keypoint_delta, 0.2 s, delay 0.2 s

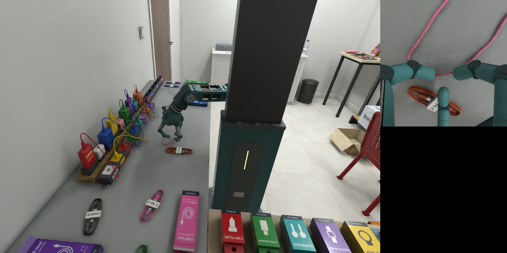R -73 558 793, 0 100 0, 100 0 2, 30, tips 0 -23 136, 20 12 136, -21 12 136. Base. Camera 580, 1 53 85, 100 -1 0

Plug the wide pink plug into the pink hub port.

R503484507508500500493500500t500503499i495497499m505497499 B500500500
